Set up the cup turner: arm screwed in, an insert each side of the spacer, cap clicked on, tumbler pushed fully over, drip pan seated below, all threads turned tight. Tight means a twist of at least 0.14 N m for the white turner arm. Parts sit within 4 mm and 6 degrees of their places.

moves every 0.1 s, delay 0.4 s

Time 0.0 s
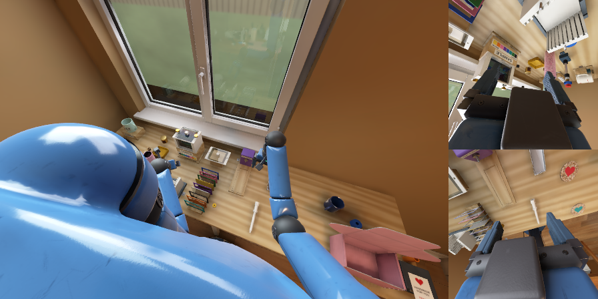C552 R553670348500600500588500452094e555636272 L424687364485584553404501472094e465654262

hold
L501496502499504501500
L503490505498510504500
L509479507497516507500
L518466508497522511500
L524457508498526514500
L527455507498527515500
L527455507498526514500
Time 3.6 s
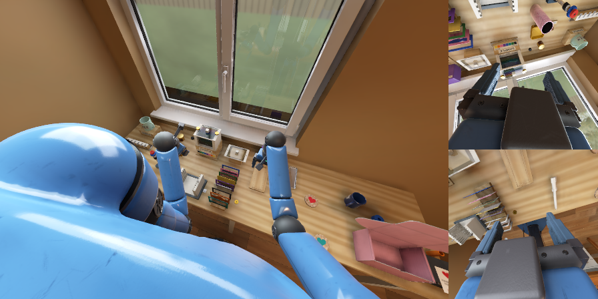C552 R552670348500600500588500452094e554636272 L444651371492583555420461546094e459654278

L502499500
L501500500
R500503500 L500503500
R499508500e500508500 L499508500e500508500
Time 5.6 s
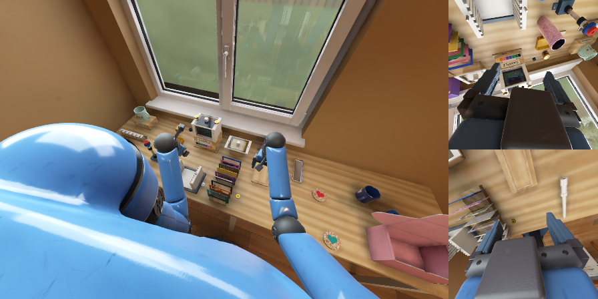C552 R553671348500600500588500452094e554635271 L444653371492583556420461546094e460653277

R500513500e500518502 L500513500e499519505
R500507500e500511501 L500507500e499512504
hold
hold
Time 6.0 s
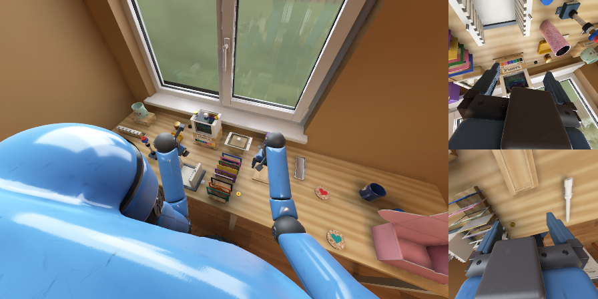C552 R553671348500600500588500452094e555635272 L444653371492583556420461546094e460653277

hold
hold
hold
R505509497504499500460
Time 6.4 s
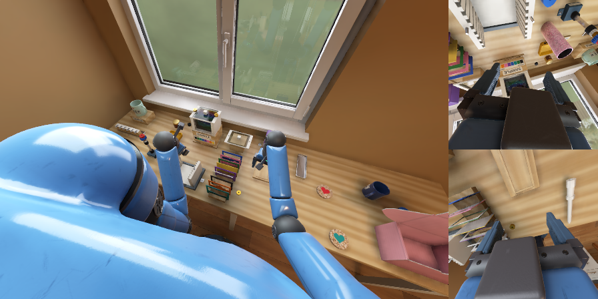C552 R553669348500600500588500452094e555636272 L444651371492583556420461546094e460654278

R512518491509498499460
R520523480513497498460
R526524470515496496500
R529524462515496495460
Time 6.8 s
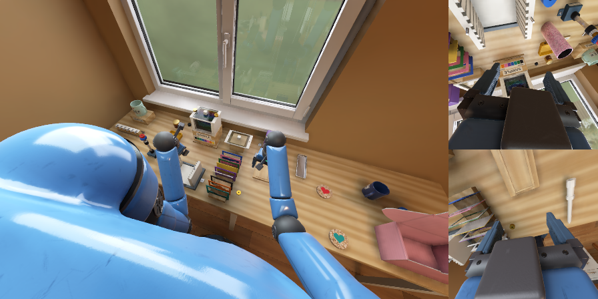C552 R553670348500600501588500452094e555636272 L444651371492583556420461546094e460654278

R530522459515497494473
R529520457514497493500
R528517456514496492500
R526515457512497491500
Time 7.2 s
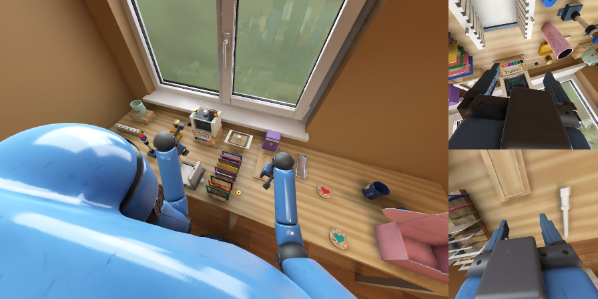C552 R561679340503598518590505457067e557647253 L444651371492583555420461546094e460654278

R524513461510498491500
R519513473508499493500
R512513486505500496500
R506508496502500498500
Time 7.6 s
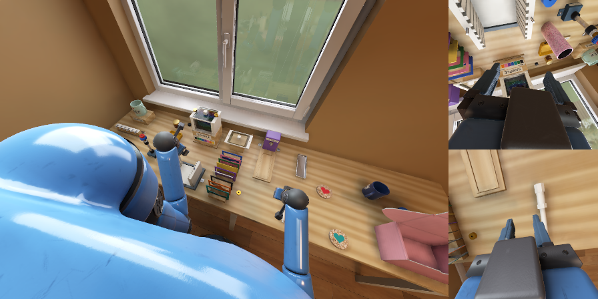C552 R575688318512590542593505464040e556654221 L444651371492583555420461546094e460654278

R502503500
hold
hold
hold
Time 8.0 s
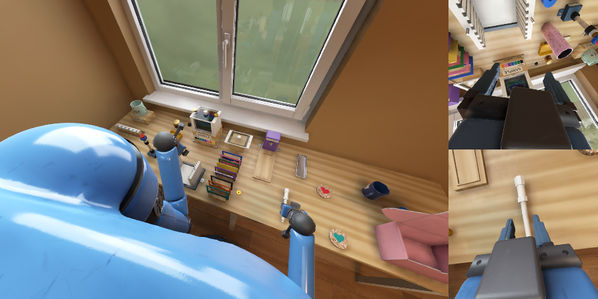C552 R582694309519584551594500465040e552653202 L444651371492583556420461546094e460654279

R503510507
R507521515
R508525518
R507525517
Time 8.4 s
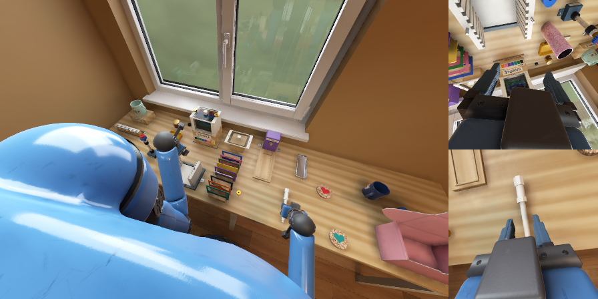C552 R583694308519584551594500465040e552653201 L444651371492583556420461546094e460654278

R505520513
R503514508
R502507504
hold
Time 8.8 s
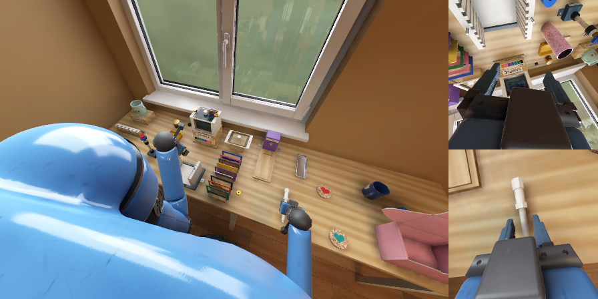C552 R585703315519584551594500465040e553654206 L444651371492583555420461546094e460654278

R500500500
R500500500500500500460
hold
hold
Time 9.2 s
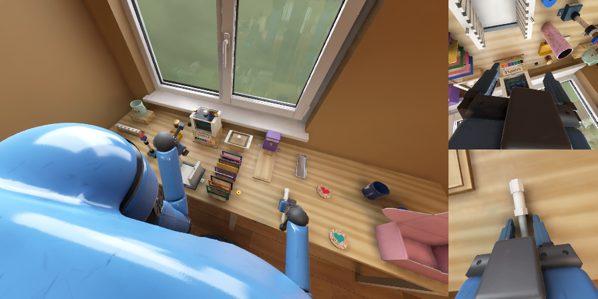C552 R586708318519584551594500465040e554654211 L444651371492583556420461546094e460654278

hold
hold
hold
hold
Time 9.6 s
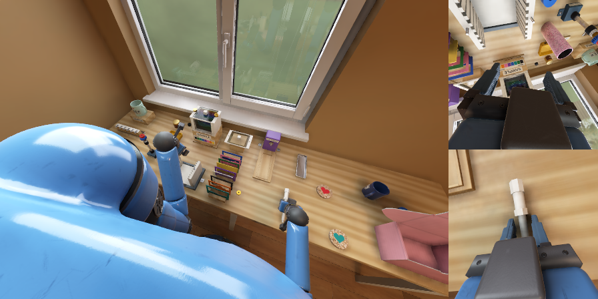C552 R586708318519584551594500465028e554654211 L444651371492583556420461546094e460654278

hold
R497490494
R495480491
R492478503500499500500
R488481520501499501500
R485483539502499502500
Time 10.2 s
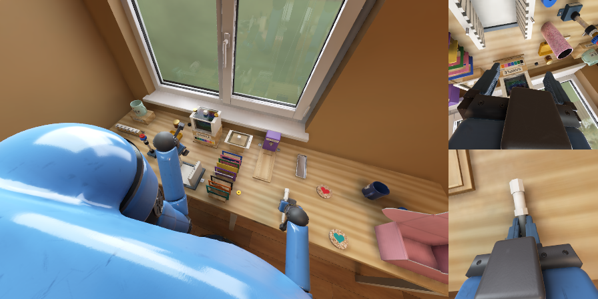C552 R586708318519584551594500465015e554654211 L444651371492583556420461546094e460654278

R483486552
R482487559500499501500
R481488559499499501500
R482487558498500500500
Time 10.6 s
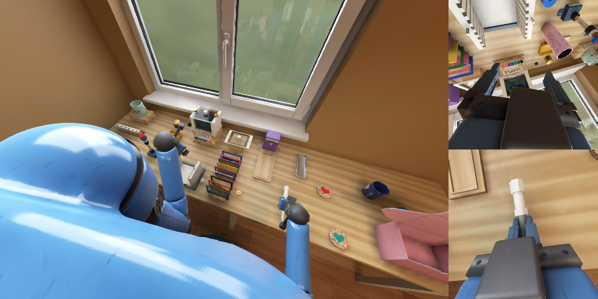C552 R584700319518584551594500466015e555654212 L444651371492583556420461546094e460654279

R483487558497500500500
R484487556497501500500
R486489551497501500500
R492492538498500500500
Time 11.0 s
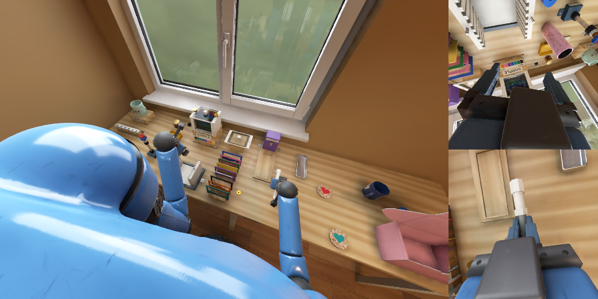C552 R575694344516584552594502467015e558653234 L444651371492583555420461546094e460654278

R498495524499500500500
R501498513
R502498506
R502499502
